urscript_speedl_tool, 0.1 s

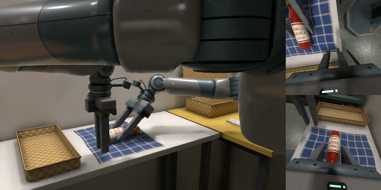R -100 337 820, -62 70 -37, -52 0 86, 71. L -127 316 669, 0 100 0, 52 0 -86, 28. Base. Camera 363, 0 21 98, 100 0 0

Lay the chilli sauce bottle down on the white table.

speedl(in_tool([0.000, 0.000, 0.000, 0.00, 0.00, 0.00]), a=5) # right
rq_move(114) # right
speedl(in_tool([0.000, 0.000, 0.000, 0.00, 0.00, 0.00]), a=5) # left
rq_move(199) # left
set_base([0.000, 0.000, 0.00])
